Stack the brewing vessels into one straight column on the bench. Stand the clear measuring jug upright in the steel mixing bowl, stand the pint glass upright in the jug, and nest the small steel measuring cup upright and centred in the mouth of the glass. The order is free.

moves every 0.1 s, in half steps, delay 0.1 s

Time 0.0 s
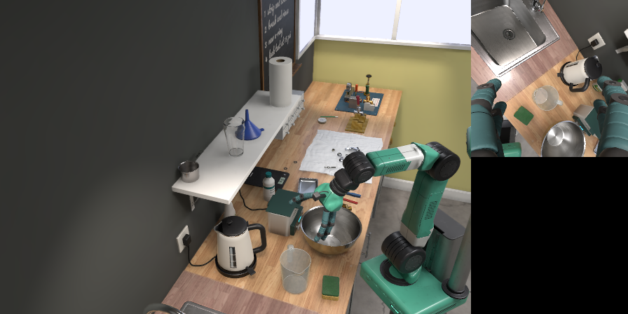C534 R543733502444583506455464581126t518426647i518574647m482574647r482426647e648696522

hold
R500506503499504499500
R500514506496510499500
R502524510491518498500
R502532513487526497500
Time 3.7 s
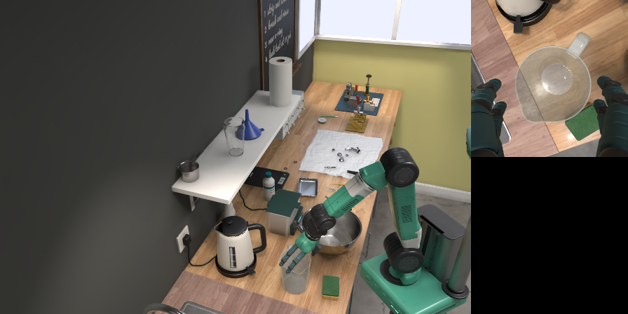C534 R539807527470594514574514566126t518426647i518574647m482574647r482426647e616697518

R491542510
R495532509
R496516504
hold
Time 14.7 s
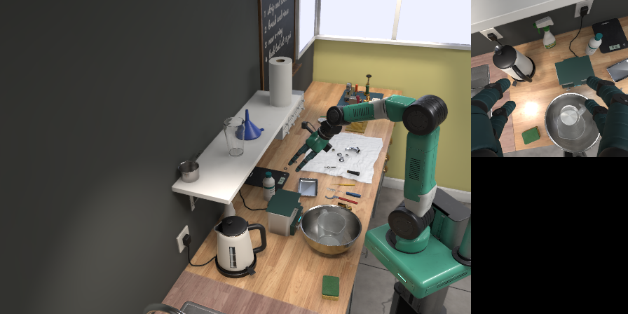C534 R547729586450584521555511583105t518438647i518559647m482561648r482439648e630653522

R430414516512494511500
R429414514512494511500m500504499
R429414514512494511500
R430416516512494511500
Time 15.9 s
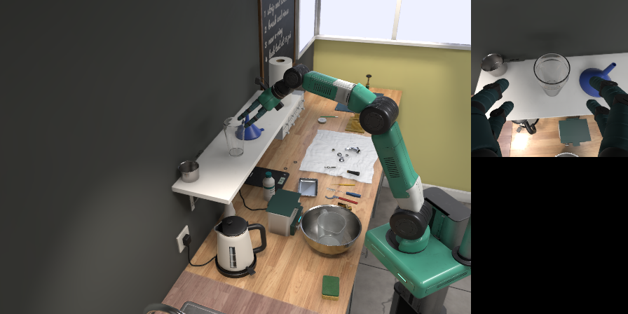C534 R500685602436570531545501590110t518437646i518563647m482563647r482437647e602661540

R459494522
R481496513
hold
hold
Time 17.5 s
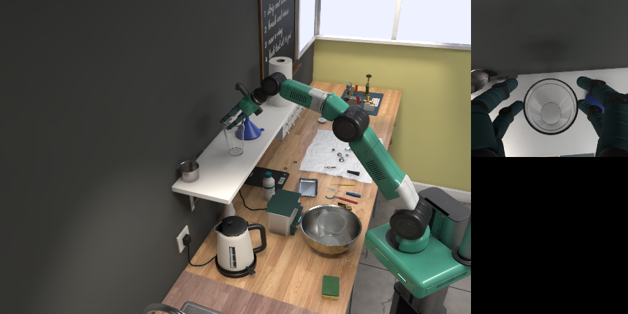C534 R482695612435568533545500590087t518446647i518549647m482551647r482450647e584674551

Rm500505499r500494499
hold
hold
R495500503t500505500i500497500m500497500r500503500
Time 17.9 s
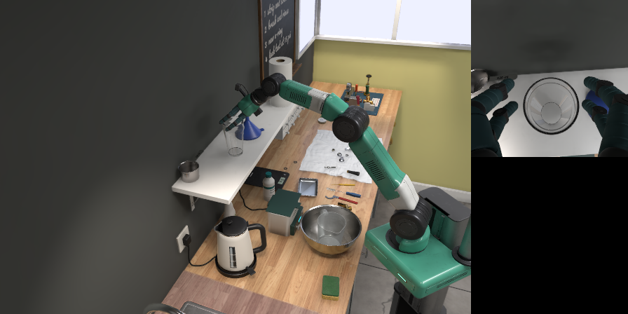C534 R482695611435568533545500590094t518445646i518555646m482556646r482444646e584674551

R493500505t500511501i500489501m500489501r500511501
Rt500513500i500489500m500489500r500511500
R499500501t500508500i500489500m500488500r500511500
Ri500496500m500502500r500499500
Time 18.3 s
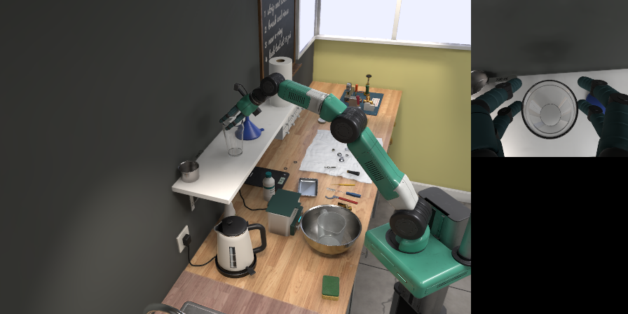C534 R481696612435568533545500590073t518457647i518545647m482548647r482452647e583675552

Rt500499500i500499500m500499500r500502500
Rt500503500i500484498m500482499r500519499
Rt500515498i500467493m500464494r500536494
Rt500524495i500459486m500453487r500546487
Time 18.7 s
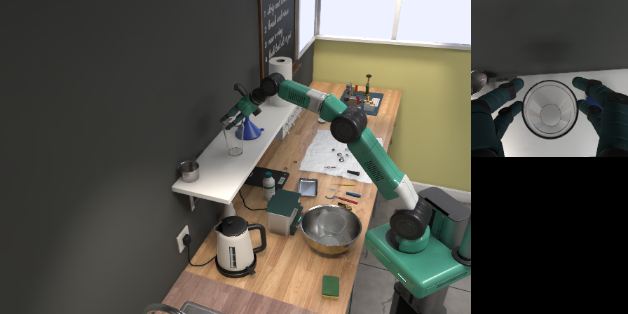C534 R481695612435568533545500590058t518460647i518534646m482547647r482454647e582675552

Rt500496501i500513502m500493500r500506500
Rt500487502i500528506m500492500r500506500
Rm500491500r500507500
Rm500489500r500510500
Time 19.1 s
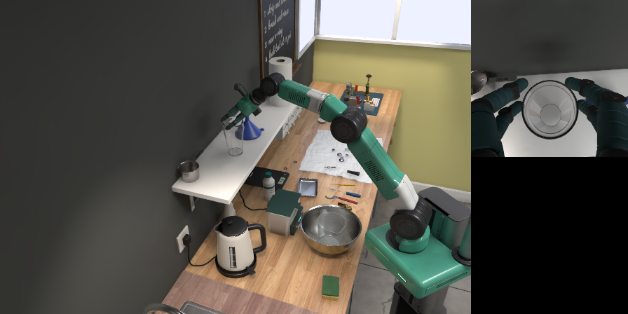C534 R481695612435568533545500590056t518462647i518534646m482547647r482453647e583675552

Rm500488499r500511499
Rm500486499r500512499
R504490498m500485499r500513499
R511474496m500484499r500515499
R529460491500496500500m500483499r500516499
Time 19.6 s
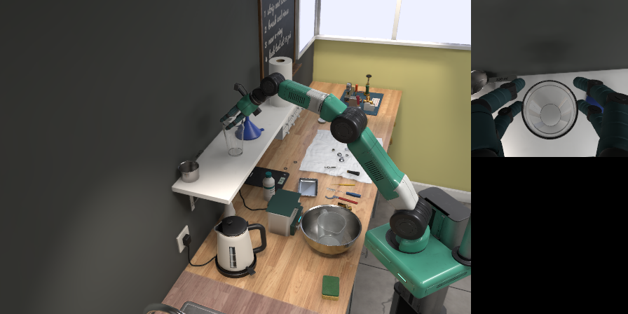C534 R481695612435568532544500590065t518459647i518540646m482547647r482453646e583675552

R556456482500492500500m500482498r500517499
R583466472500488500500m500481498r500518499
R601482467500484500500m500480498r500519499
R608498465500480500500m500479498r500521498
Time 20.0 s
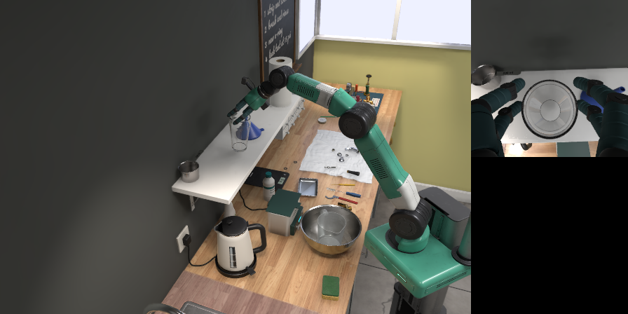C534 R491688609433568529540500592065t518459647i518540646m482546647r482453646e592668548

R610510466500480500500m500478497r500522498
R606520468499480499500m500477497r500523498
R603530468500478497500m500476497r500524497
R600540468500476497500m500475497r500525497
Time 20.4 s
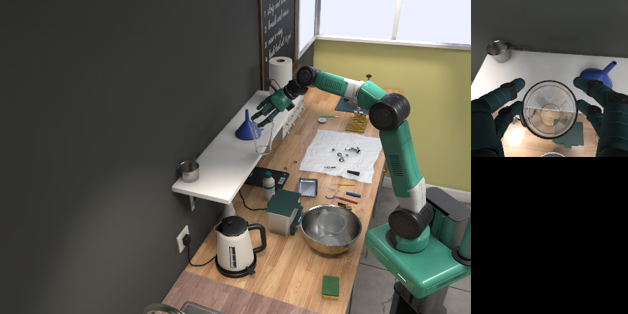C534 R513690602429568520527500596065t518459647i518540646m482546647r482453647e612658538

R596550470499478499500m500474496r500526497
R590558470499478499500m500473496r500527497
R585568474501478499500m500472496r500528496
R578574475501478499500m500471496r500529496
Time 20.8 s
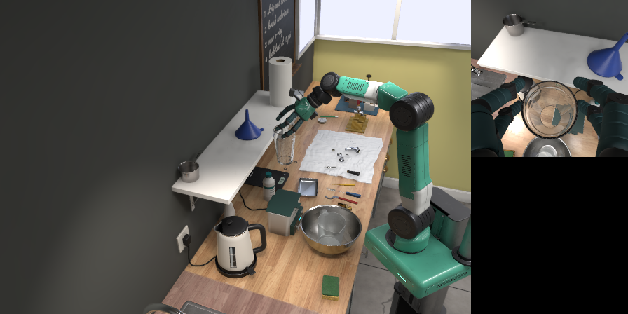C534 R533700595427568508512500599065t518459647i518540646m482546647r482454647e625654530

R577578477500478497500m500470495r500530495
R574578477499478499500m500469495r500531495
R574580477499478499500m500468495r500532495
R574580477501478499500m500467494r500533494
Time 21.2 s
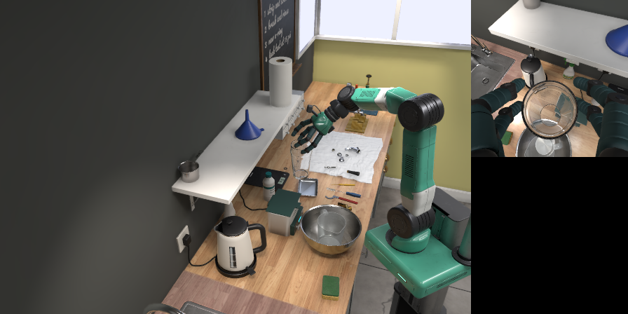C534 R548716590427568497497500600065t518459647i518540646m482546647r482454647e629654527

R575582476501478499500m500466494r500534494
R574580477500478497500m500465493
R574582477500478497500r500536493
R571582480500478497500m500464493
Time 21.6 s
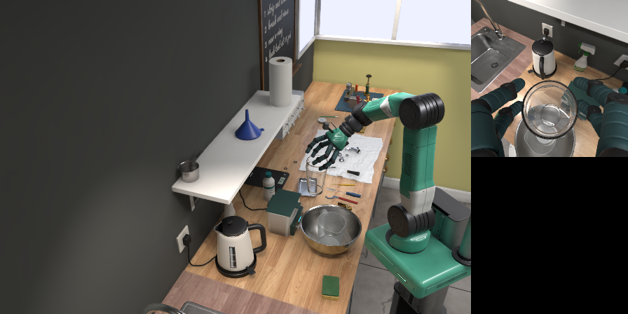C534 R564732585428568487481500598065t518459647i518540646m482546647r482454647e630654530

R567586479499480499500m500463492r500537492
R557588481499484499500m500462492r500538492
R542584486501488499500m500461491r500539491
R526572491501492499500m500460491r500540491
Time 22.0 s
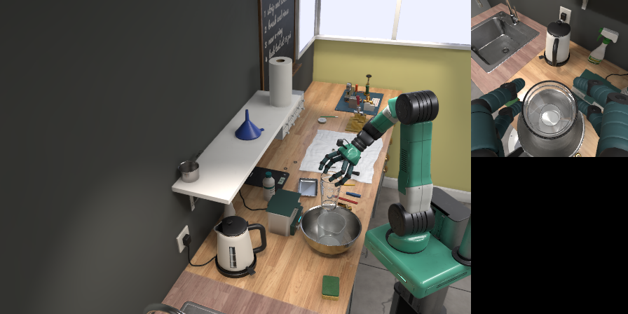C534 R577750580430568477468500595065t518459647i518540646m482546647r482454647e630656540

R514554496m500459491r500541491
R506534500m500458490r500541490
Rr500542490
Rm500457489r500543489
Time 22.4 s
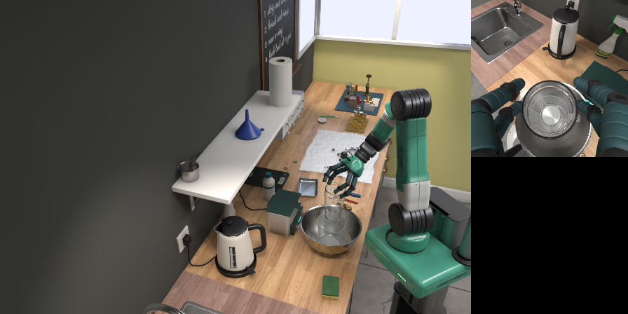C534 R581762579431568474465500594065t518459647i518541646m482546647r482454647e630659550

Rm500456489
Rr500544489
hold
R500512500
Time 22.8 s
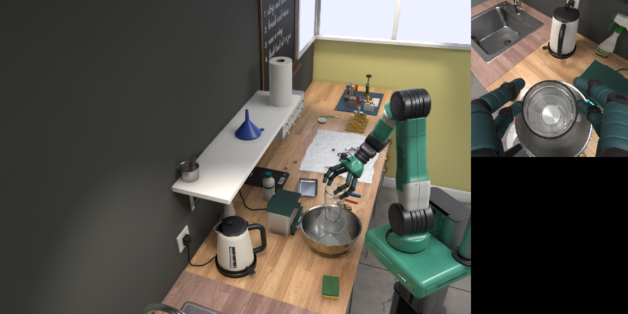C534 R581763579432568475465500594065t518459647i518540646m482546647r482454647e630659550

R500532500
R501560501
R501582501
R501596501
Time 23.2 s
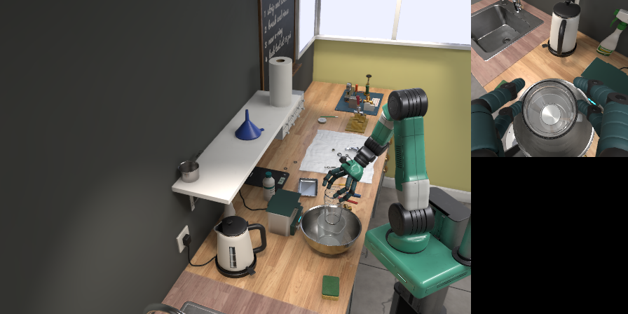C534 R580769579432568475465500594065t518459647i518541646m482546647r482454647e629661556

R501600501
R501598499
R501592499
R503570500
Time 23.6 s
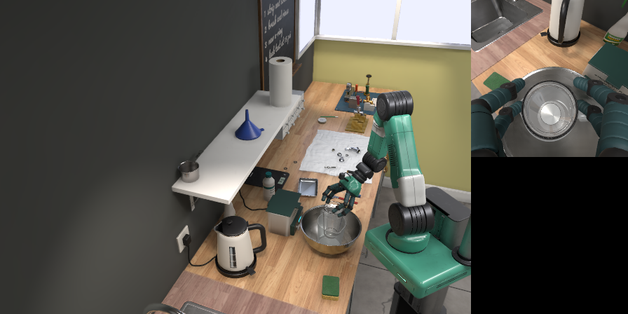C534 R581789579431568474465500594065t518459647i518541646m482546647r482454647e626673577

R501550499
R501528499
R500510500
hold
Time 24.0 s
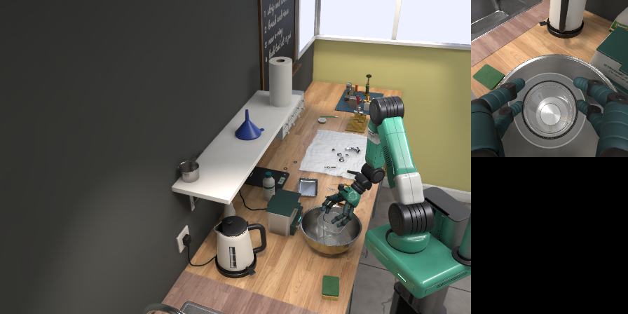C534 R581801579432568474465500594065t518459647i518541646m482546647r482454647e625683587

hold
hold
R501502499
R501506499
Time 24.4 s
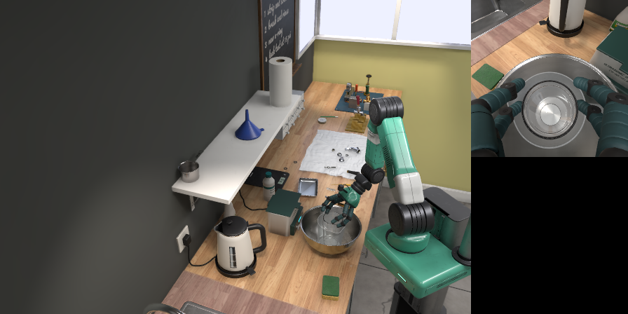C534 R581801579432568475465500594065t518459647i518541646m482546647r482454647e625683587

R500510500
R501510501
R501510501
R500500500
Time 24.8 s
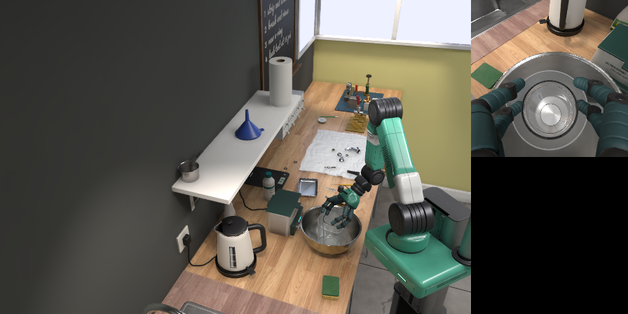C534 R581803579431568475465500594065t518459647i518541646m482546646r482454646e625685589

hold
hold
hold
hold
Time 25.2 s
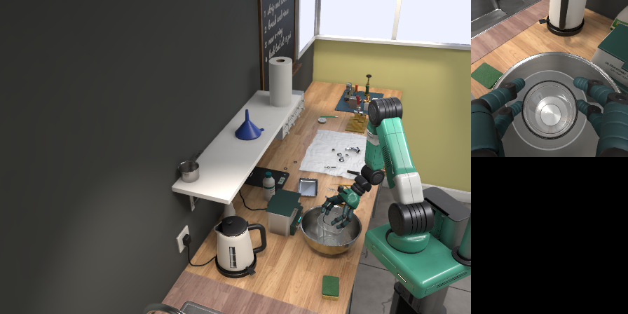C534 R581803579432568475465500594065t518459647i518541646m482546646r482454647e624685589

hold
hold
R501498501t500486500i500514500m500468496r500532496
Rt500474500i500526500m500481503r500519503
R500496500t500473501i500530500m500492508r500508508
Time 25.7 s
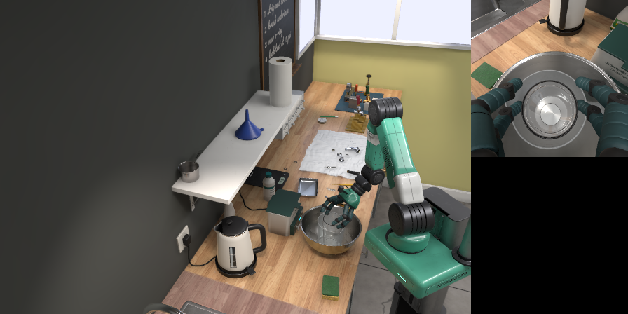C534 R581803579432568475465500594092t518445647i518554647m482546648r482453648e625684589

Rt500483500m500498507r500503507
R499496501t500491499m500504504r500498504
R499492501t500502500i500493500m500514498r500488498
R499480501t500509500i500493501m500522494r500480495
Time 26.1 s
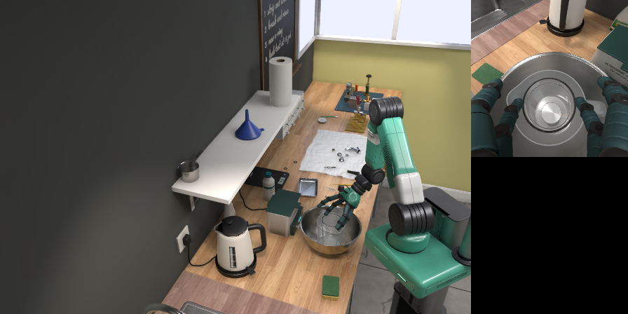C534 R581802579432569475465500594126t519428647i518571647m482548654r482448654e625683588

R501466501t500517501i500489504m500511497r500494498
R510448504t500526501i500474505m500487500r500519501
R520436507t500534498i500455501m500459499r500543499
R533436511t500492498i500508496m500512495r500487494
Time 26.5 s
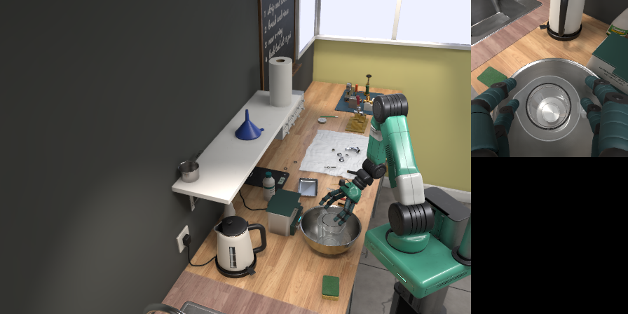C534 R582794580432569475465500594082t518453649i518551652m482549653r482451653e626678582

R538444515i500519495m500522494r500477494
R533460514t500491499i500504495m500504494r500496494
R522474511500498500500t500501499i500500497m500499497r500501497
R509486505t500495499i500507498m500507498r500494498
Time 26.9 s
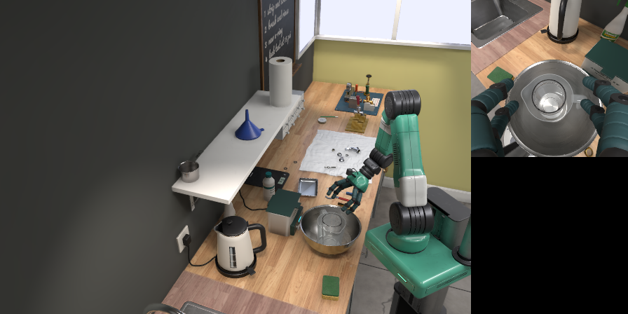C534 R589783582432569475465500594088t518446647i518550647m482550648r482449648e632670572

Rt500492500
Ri500508500
Rr500497500
Rm500501500
hold
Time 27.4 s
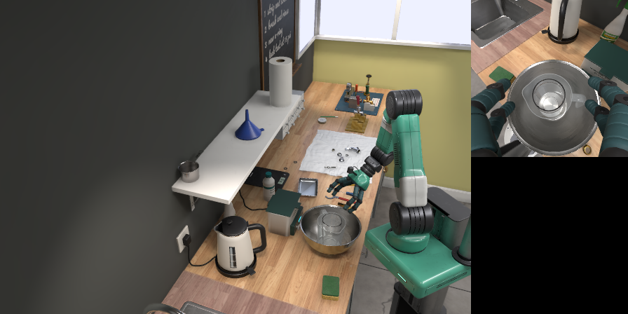C534 R590782583432569474465500593106t518439647i518561647m482561646r482439646e633669571

hold
R490490496500504497500
R473478492501506493500
R448462486505508488500
R429452480506510484500
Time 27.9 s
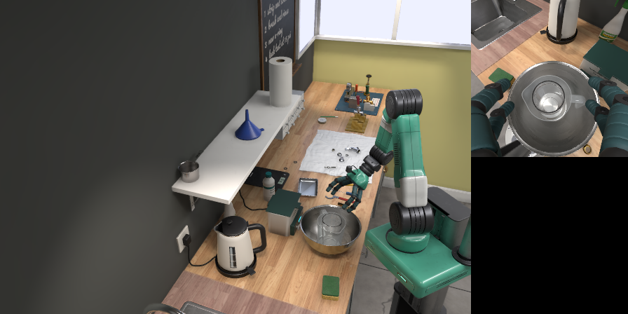C534 R586779582434571476467501594106t518439647i518561647m482561646r482439647e629665563

R418444478505514483500
R412440478505516483500
R414440480505516486500
R417442480503516487500
